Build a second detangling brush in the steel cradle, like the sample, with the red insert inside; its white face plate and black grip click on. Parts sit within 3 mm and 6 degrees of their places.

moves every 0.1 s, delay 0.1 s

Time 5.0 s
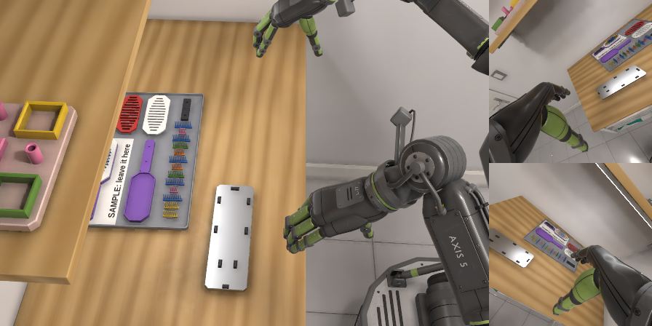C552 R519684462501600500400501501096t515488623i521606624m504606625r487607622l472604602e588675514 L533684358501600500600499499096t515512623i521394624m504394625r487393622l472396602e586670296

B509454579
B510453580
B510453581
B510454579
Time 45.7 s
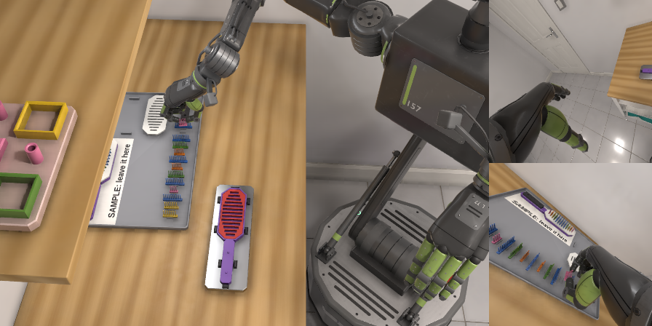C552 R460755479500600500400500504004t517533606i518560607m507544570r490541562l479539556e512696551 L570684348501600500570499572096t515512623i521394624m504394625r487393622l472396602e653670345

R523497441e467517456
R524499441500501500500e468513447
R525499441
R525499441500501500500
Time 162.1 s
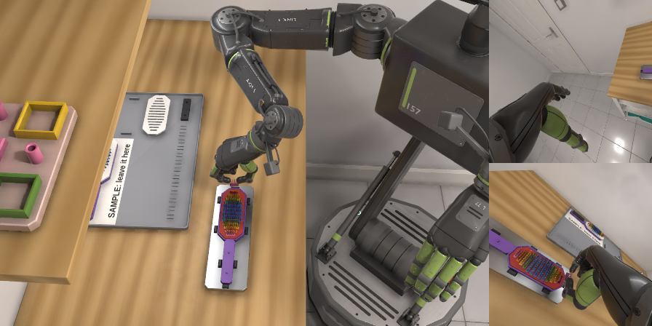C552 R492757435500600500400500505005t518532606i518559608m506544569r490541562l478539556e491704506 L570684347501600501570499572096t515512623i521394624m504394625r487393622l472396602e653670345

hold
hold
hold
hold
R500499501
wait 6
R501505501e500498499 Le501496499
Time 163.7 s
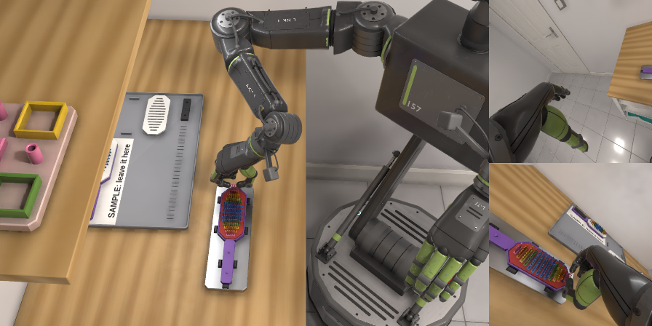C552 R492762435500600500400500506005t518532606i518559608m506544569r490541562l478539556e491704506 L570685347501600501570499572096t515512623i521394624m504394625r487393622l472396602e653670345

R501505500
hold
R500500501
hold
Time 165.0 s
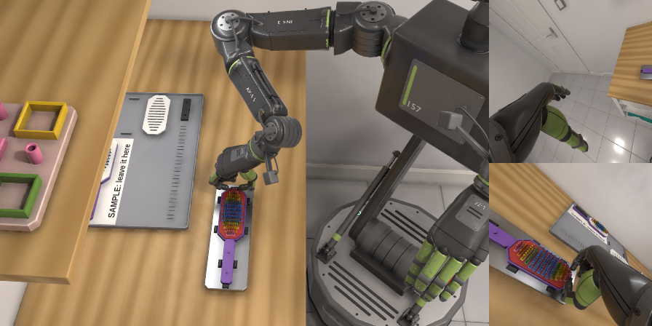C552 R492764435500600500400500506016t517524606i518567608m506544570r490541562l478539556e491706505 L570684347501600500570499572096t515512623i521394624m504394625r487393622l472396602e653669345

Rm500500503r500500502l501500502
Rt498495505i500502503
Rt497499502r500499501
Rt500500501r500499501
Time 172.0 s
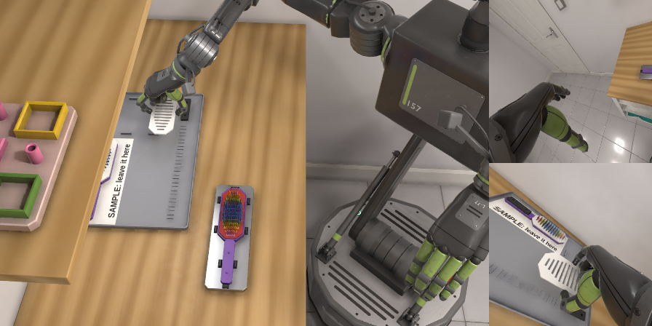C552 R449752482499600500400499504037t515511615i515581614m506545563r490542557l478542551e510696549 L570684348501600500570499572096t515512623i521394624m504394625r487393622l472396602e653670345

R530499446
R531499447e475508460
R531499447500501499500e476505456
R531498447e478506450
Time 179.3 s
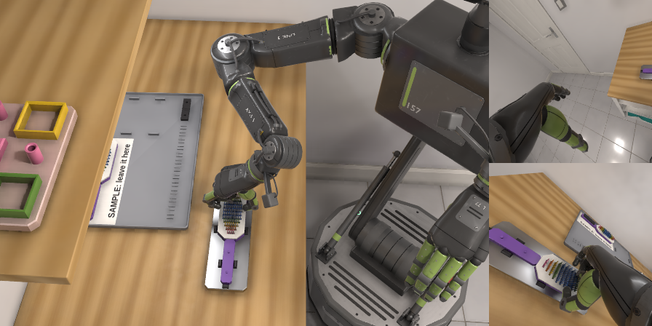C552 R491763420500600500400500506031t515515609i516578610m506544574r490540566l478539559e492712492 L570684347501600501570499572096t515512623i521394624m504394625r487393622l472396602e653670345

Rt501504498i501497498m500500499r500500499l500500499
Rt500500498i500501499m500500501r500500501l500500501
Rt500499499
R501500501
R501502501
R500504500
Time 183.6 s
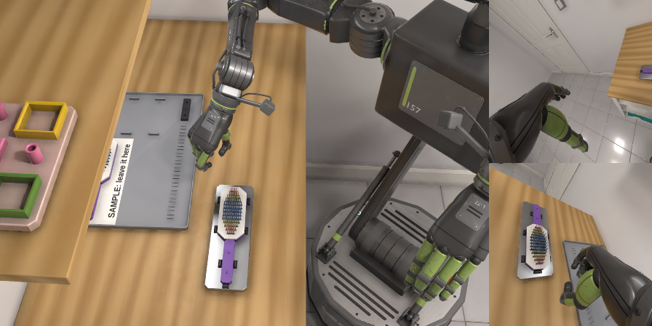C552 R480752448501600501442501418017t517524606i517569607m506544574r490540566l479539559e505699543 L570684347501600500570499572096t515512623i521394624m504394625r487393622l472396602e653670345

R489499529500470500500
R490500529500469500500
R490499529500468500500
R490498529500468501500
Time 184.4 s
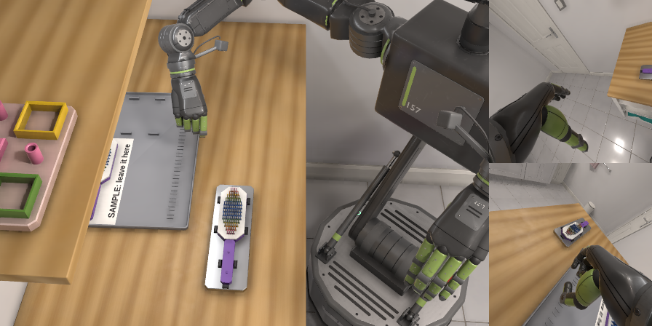C552 R470752474500600500534500406018t517524606i517569608m506544574r490540566l479539559e510698549 L570684348501600500570499572096t515512623i521394624m504394625r487393622l472396602e653670345

R490500530501466500500
R490500530501467500500
R490500531502467500500e486502481
R490501529502466501500e486500479
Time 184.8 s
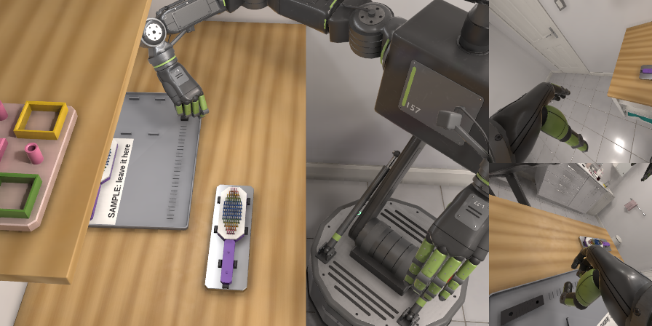C552 R464752487500600498575499434018t517524606i517569608m506544574r490540566l479539559e504700542 L570684348501600500570499572096t515512623i521394624m504394625r487393622l472396602e653670345

R491502527502466501500
R493505523502468500500
R494508518502471500500e492498485
R495514515502480501500e494496490
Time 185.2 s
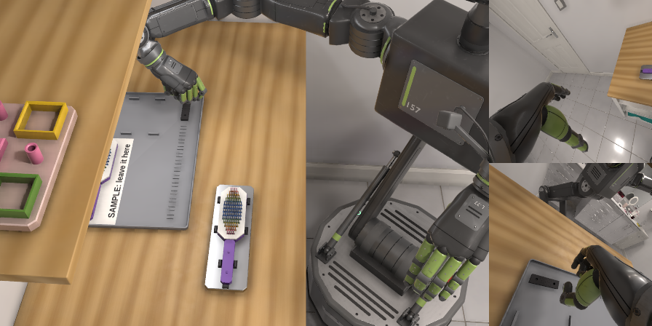C552 R459753499501600499598499478018t517524606i517569608m506544574r490540566l479539559e500700534 L570684347501600500570499572096t515512623i521394624m504394625r487393622l472396602e653670345

R496522514e496501494
R497524510
R499520505
R501512501
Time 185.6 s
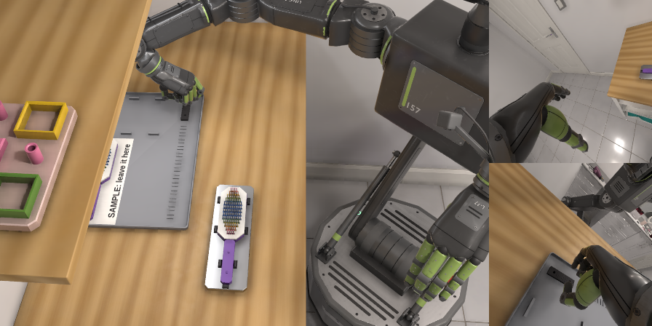C552 R457762505500600500600500495018t517524606i517569608m506544574r490540566l479539559e498701530 L570684348501600500570499572096t515512623i521394624m504394625r487393622l472396602e653670345

hold
hold
R501498500
R501498500500499500500
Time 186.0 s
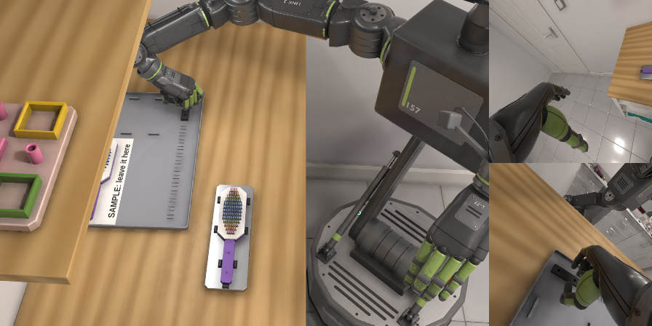C552 R457766505500600500600500495018t517524606i517569608m506544574r490540566l479539559e498701530 L570684347501600500570499572096t515512623i521394624m504394625r487393622l472396602e653670345

hold
R501499500
hold
hold
hold
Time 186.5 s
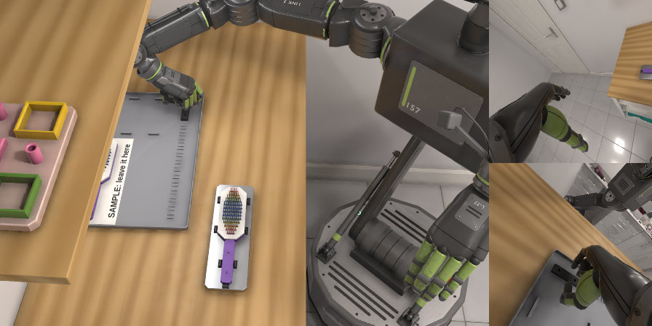C552 R457766505500600500600500496018t517524606i517569608m506544574r490540566l479539559e498702530 L570684347501600500570499572096t515512623i521394624m504394625r487393622l472396602e653670345

hold
hold
R502498499
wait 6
R503507499
R504516498500501500500
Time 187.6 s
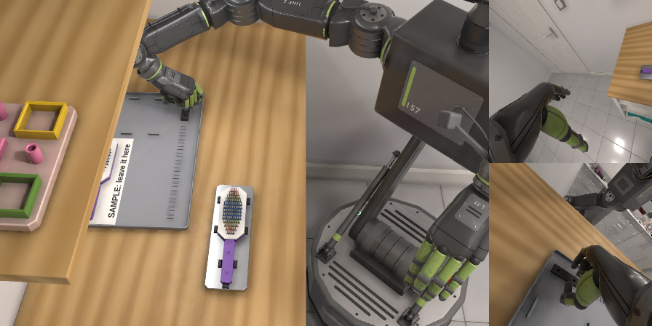C552 R457766505500600500600500496018t517524606i517569608m506544574r490540566l479539559e498702530 L570684347501600500570499572096t515512623i521394624m504394625r487393622l472396602e653670345

R503517498
R501512500
R501505501
hold
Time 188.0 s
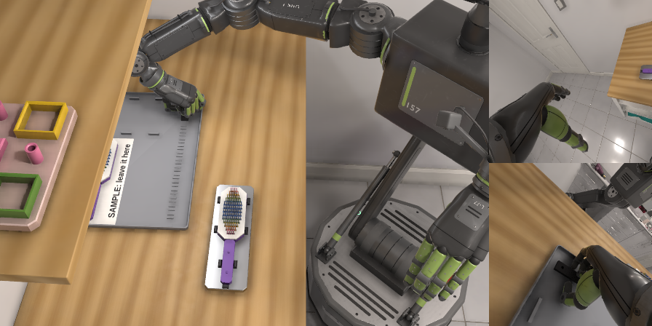C552 R458772504501600500600499495017t517524606i517568607m506544574r490540566l479539559e497704529 L570684347501600500570499572096t515512623i521394624m504394625r487393622l472396602e653670345

R502501500500500501500t500500501
hold
Ri499503502
Rt500505500i500497501
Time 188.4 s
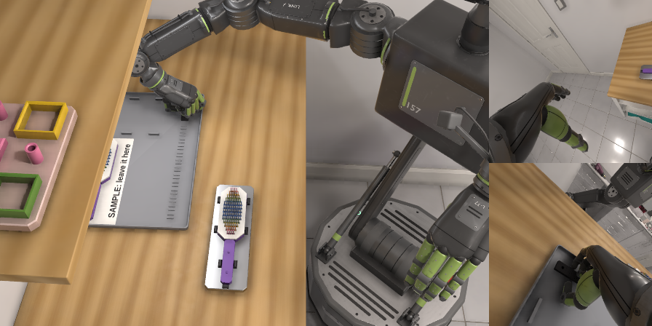C552 R458772504500600500600500495017t517524606i517568607m506544574r490540566l479539559e497704529 L570684347501600500570499572096t515512623i521394624m504394625r487393622l472396602e653670345

R502499500i500496501
R502497500
Rt500503500i500496501
Ri500495500
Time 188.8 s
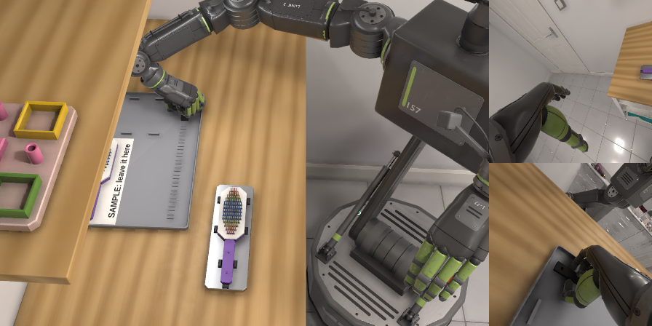C552 R458772504500600500600500495011t517529606i518565608m506544574r490540566l479539559e498704529 L570684347501600500570499572096t515512623i521394624m504394625r487393622l472396602e653670345

Rt500502500i500495500
Rt500499499i500499499
Rt501502498i501498498m500500499r500500499l500500499
Rt501505498i501496497m500500497r500500497l500500497
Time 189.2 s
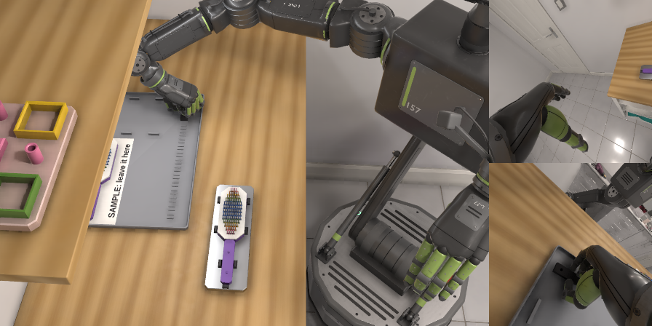C552 R458772504500600500600500495009t517529607i518562608m506544574r490540566l479539559e498703529 L570684347501600500570499572096t515512623i521394624m504394625r487393622l472396602e653670345

R501496501l501500497
R502488501t500505499i501493498m500500497r500500497
R502477499t500505498m500500497r500500497l501501498
R503463493m500500497l500500498
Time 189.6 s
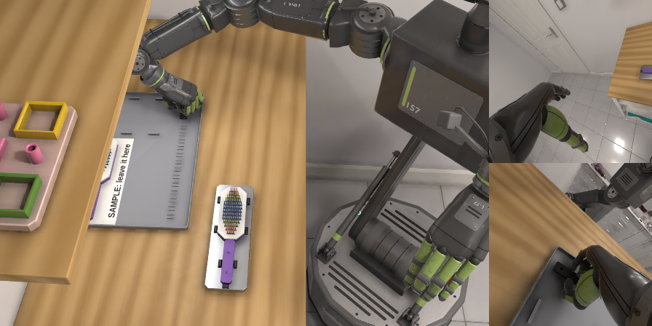C552 R458770504500600500600500495007t518531606i518562608m507544571r490540563l479539557e498703530 L570684347501600500570499572096t515512623i521394624m504394625r487393622l472396602e653670345

R505456487500503500500m500500497r500500497l500500498
R507465479500515500500i501493496m500500497l500500498
R508480472500527500500m500500497r500501497l500501498
R509491466499532499500e504496509
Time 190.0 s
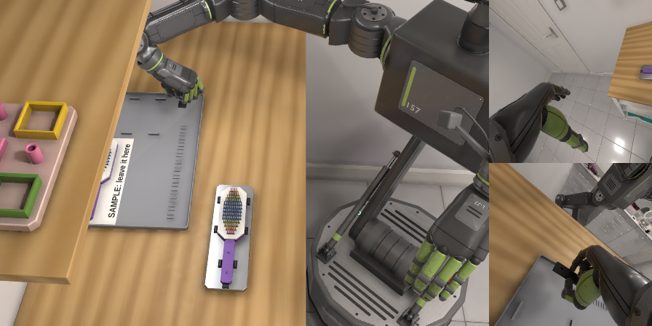C552 R460754499499600500599501485007t518531606i518562608m507544567r490540559l479540554e499699533 L570684347501600500570499572096t515512623i521394624m504394625r487393622l472396602e653670345

R510496461499534499500m500500497l500501498
R511498457499534500500m500501498r499501499
R511498457499534500500
R511498458499534500500
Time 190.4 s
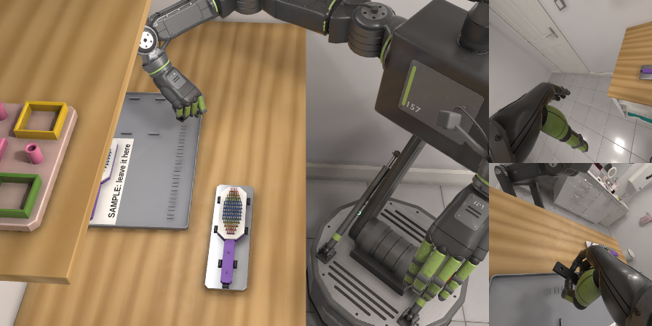C552 R464752482500600501580500440007t518531606i518562608m507544563r490541557l478541552e501698537 L570684348501600500570499572096t515512623i521394624m504394625r487393622l472396602e653670345

R511499458499534500500m500500499r500501499l500501499
R511499457499534500500
R511499457499534501500
R511500457499534501500
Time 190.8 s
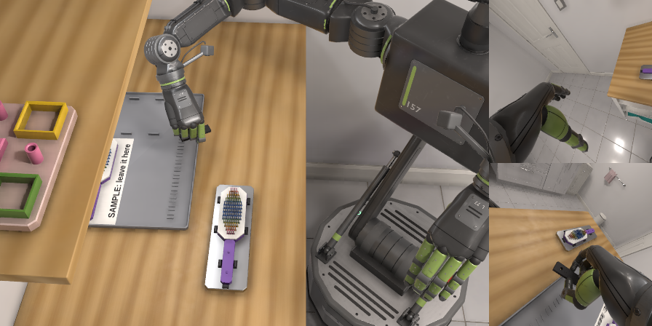C552 R468752463500600501540501408007t518531606i518562608m507545563r490542556l478542551e504698541 L570684348501600500570499572096t515512623i521394624m504394625r487393622l472396602e653670345

R511499457499534501500
R511499459499532501500
R510499461499530501500e490496485 Le500501500
R510499462499529500500
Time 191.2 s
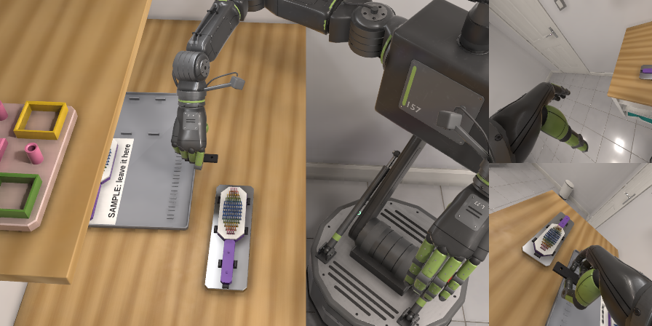C552 R473752445500600501490501400007t518531606i518562608m507545562r490542556l478542551e502698538 L570684347501600500570499572096t515512623i521394624m504394625r487393622l472396602e653670345

R510498463499529500500
R511499462499530500500
R511499459499532501500
R511498457499534501500
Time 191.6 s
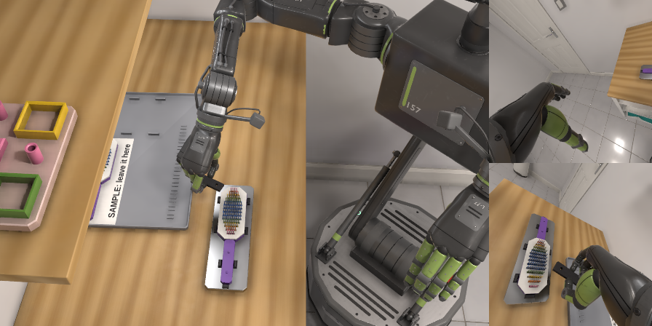C552 R477752429501600501448501414007t518531606i518562608m507545562r490542556l478542551e496697526 L570684347501600500570499572096t515512623i521394624m504394625r487393622l472396602e653670345

R511498457499534500500e485499435
R511499457500534500500e491498430
R511499458500534500500e498499426
R511500460500534500500e505501427
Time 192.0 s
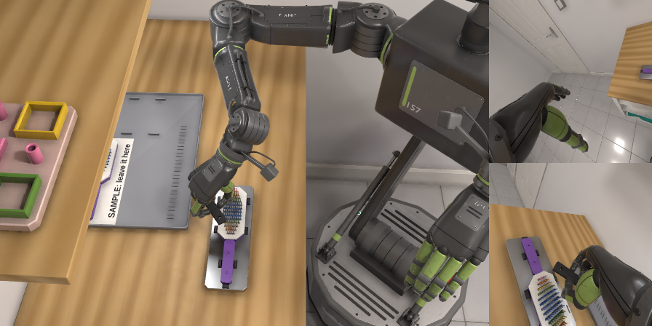C552 R482752410500600500413500451007t518531606i518562608m507545562r490542556l478542551e490697499 L570684347501600500570499572096t515512623i521394624m504394625r487393622l472396602e653670345

R510502463500533500500e512504430
R509507469500527500500e515508442
R506515478500518500500e513510460
R503519487500510501500
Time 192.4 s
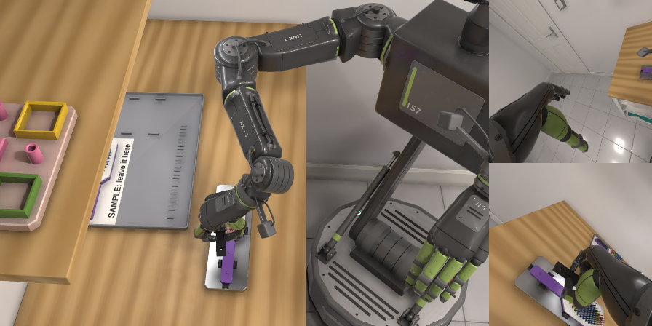C552 R486754393500600500400500496007t518531606i518562608m507545562r490542556l478542551e495699470 L570684347501600501570499572096t515512623i521394624m504394625r487393622l472396602e653670345

R502518495
R500511498499501500500
R500506501
R500501501
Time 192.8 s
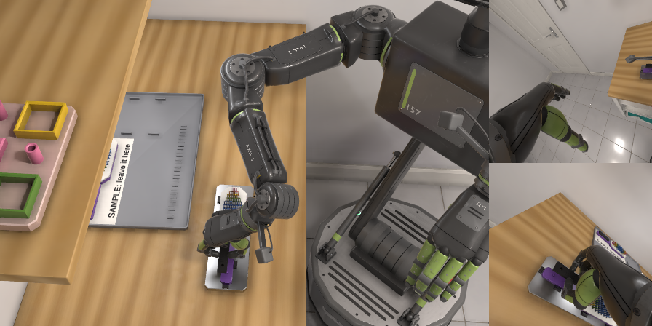C552 R487761389500600500400500506007t518531606i518562608m507545562r490542556l478542551e498703463 L570684347501600500570499572096t515512623i521394624m504394625r487393622l472396602e653671345

hold
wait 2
Rt499505497i502492496r500501500
R500499502
hold
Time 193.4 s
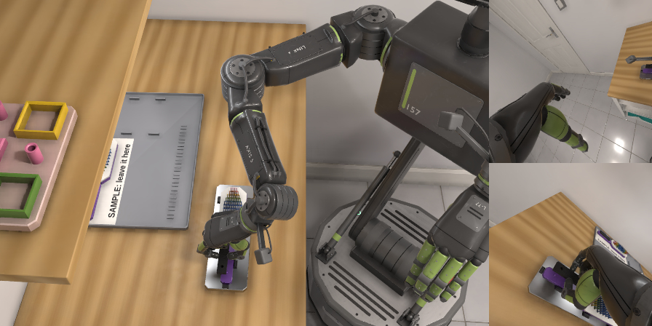C552 R487762389500600500400500506007t518531606i518562608m507545562r490543556l478542551e498703463 L570684347501600501570499572096t515512623i521394624m504394625r487393622l472396602e653671345

R500499502
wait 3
R500499501
hold
hold
R505502500e502498496 Le501495499
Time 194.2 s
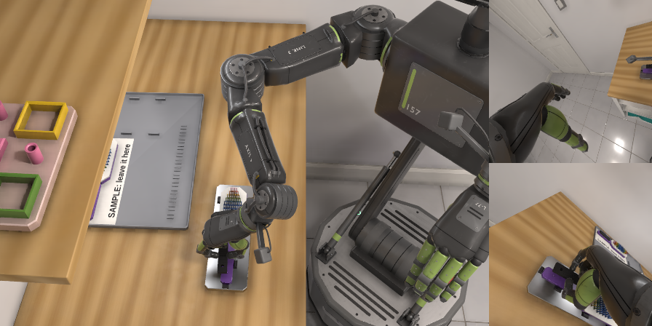C552 R487762389500600500400500506007t518531606i519562608m507545562r490543556l478542551e497703464 L570684347501600501570499572096t515512623i521394624m504394625r487393622l472396602e653671345

R508505500
R507507500500501500500
R504508501
R501505500
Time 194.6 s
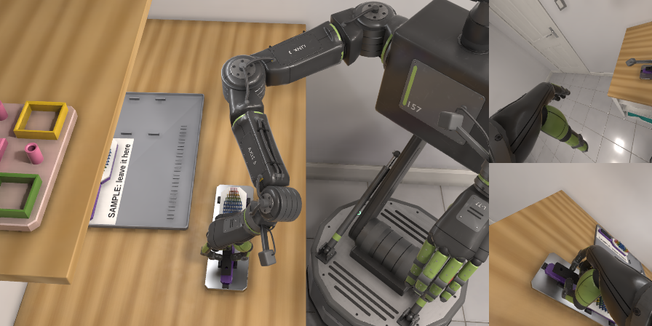C552 R489764389500600500400500506007t518531606i519562608m507545562r490543556l478542551e498703463 L570685347501600501570499572096t515512623i521394624m504394625r487393622l472396602e653669345

R500504501
hold
hold
Rt499503499i500494497
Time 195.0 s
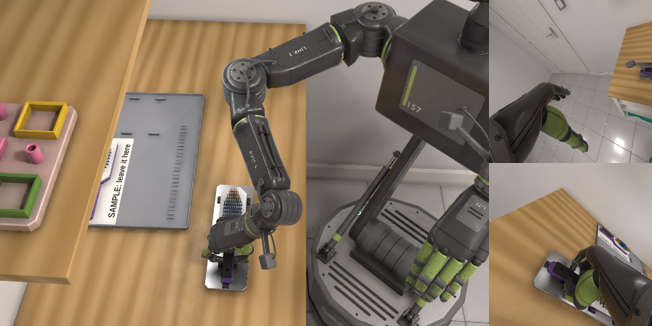C552 R490766389500600500400500506007t518531606i519562608m507545562r490543556l478542551e498705462 L570684347501600501570499572096t515512623i521394624m504394625r487393622l472396602e653669345

Rt500501499i500498499
Rt500499500i500501500
Rt500496500i501503500
Rt500494500i500505500
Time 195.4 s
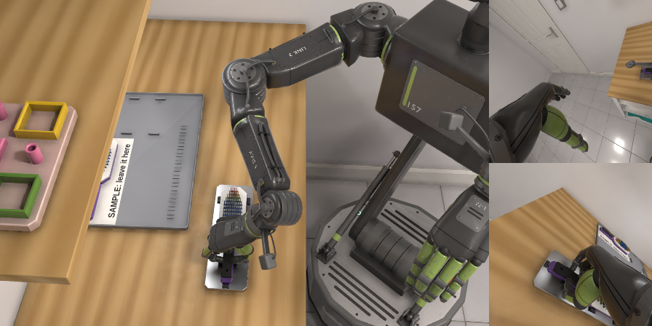C552 R490766389500600500400500506008t518531606i518563609m507545562r490543556l478542551e498705462 L570684347501600501570499572096t515512623i521394624m504394625r487393622l472396602e653669345

hold
Rt499499500m500499504r500498503l500499503
Ri499501499m500499506r500499503
Rt500501500m500500506r500498506l501498506
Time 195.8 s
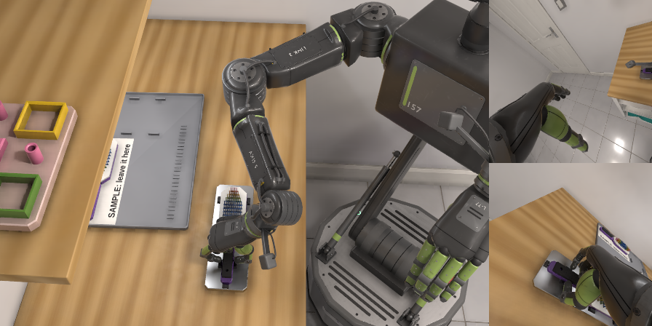C552 R490766389500600500400500506016t518525606i518567609m507544563r490543557l478542551e498705462 L570684347501600501570499572096t515512623i521394624m504394625r487393622l472396602e653669345

Rm500500506r500500504l500499503
R501498501m500500506r500500502l501498503
R501493501500500501500r500500502l501499503
R501489501500500502500
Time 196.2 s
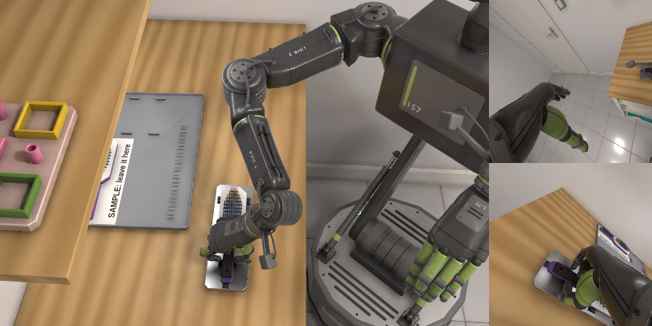C552 R490766389500600500400500507014t517526606i517568608m507544572r490541562l478539556e498705462 L570684347501600501570499572096t515512623i521394624m504394625r487393622l472396602e653669345

R502488501500500505500r500500502
R503490501501500509500r500500502l500500501
R504490501501500511500
R504490501501500511500r500499501
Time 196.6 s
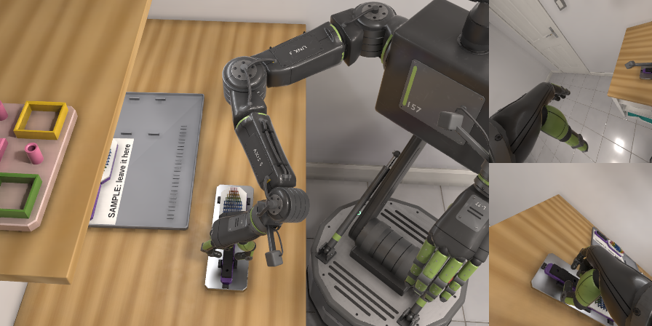C552 R490762389492600500401492506014t517526606i517568608m507544574r490541565l479539559e499703461 L570684347501600501570499572096t515512623i521394624m504394625r487393622l472396602e653669345

R503493501501500509500r500499501
R502496501500500506500
R500498502500500503500
R500498502
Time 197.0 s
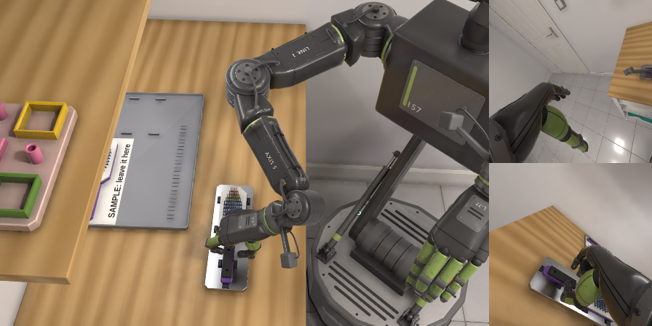C552 R491759389479598501403479506014t517526606i517568608m507544574r490540566l479539559e500702459 L571684347501600501570499572096t515512623i521394624m504394625r487393622l472396602e653669345

hold
hold
hold
Rt513507503i499509505m499500507r500500501
Rt536524500i500531510m498510532r499500517l500499504
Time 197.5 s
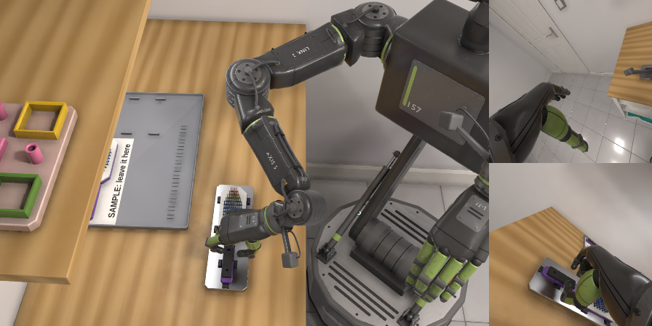C552 R491759389478597501403478506014t518527606i517568608m507544574r490540566l479539559e500702459 L570684347501600501570499572096t515512623i521394624m504394625r487393622l472396602e653669345

Rt546542489i502556502m497553550r496527548l497508529
Rt534554474i508561485m498597527r492579545l487542544
Rt506554467i509541480m500595493r494597514l478576524
Rt490538474i507517487m501556476r496574483l483573495
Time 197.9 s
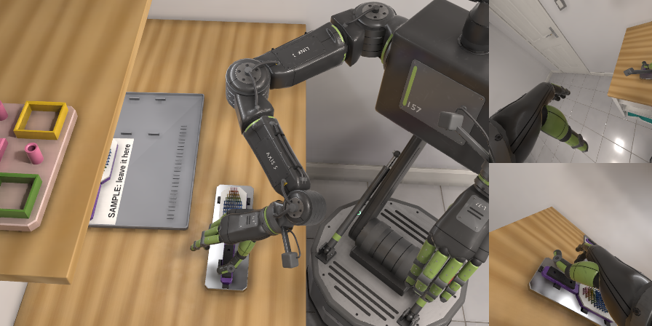C552 R491759389478598501403478506035t570575592i522633607m503619624r484592621l469561601e500702458 L570684347501600501570499572096t515512623i521394624m504394625r487393622l472396602e653669345

Rt492517487m501511492r500523488l494536487
R500499501t496502500i498490510m500493506r500503497l500511491
Rt498485510i491462526m499453520r501479512l501495504
Rt489471514i490429527m500412500r504431510l506464514
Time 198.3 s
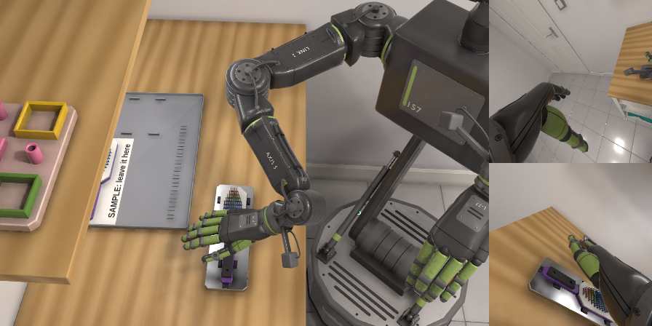C552 R491759389478597501403478506023t560600576i524635606m504642612r483636606l459618590e500702459 L570684347501600501570499572096t515512623i521394624m504394625r487393622l472396602e653669345

Rt476459509i495422513m502413467r507408475l515429497
Rt468458496i500449501m503447453r506432450l516433468
Rt476471494i502476496r503474455l505461461
Rt487485495i500494499r501497481l505491475
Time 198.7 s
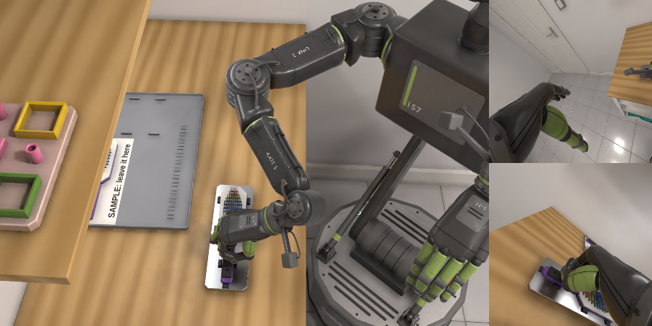C552 R491759389478598501403478506000t531554584i517554626m506545583r490541577l473541577e500702458 L570684347501600501570499572096t515512623i521394624m504394625r487393622l472396602e653669345

Rt496495497i500497499m500499494r500500494l504499493
Rt497497498i500496499l501500495
R500501501i500497499l501501496
R500504501t498499500
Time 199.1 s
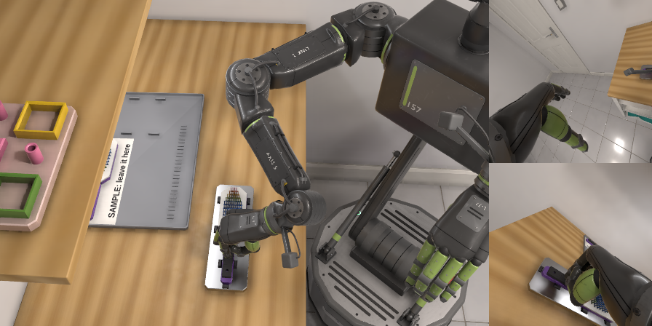C552 R491759389478597501403478506000t522545580i517549625m506543575r490540566l478538562e500702458 L570684347501600501570499572096t515512623i521394624m504394625r487393622l472396602e653669345

R500505501
R500504501
R500504501
R500505501
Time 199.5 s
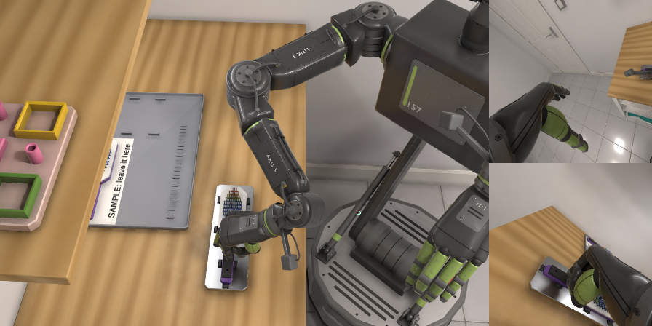C552 R491761389478597501403478506000t521544580i517546624m506543575r490540566l478539560e500703458 L571684347501600501570499572096t515512623i521394624m504394625r487393622l472396602e653669345

R500507501i500502501
R500509501e501501498
R500512501i500503501
R500514501i499503501
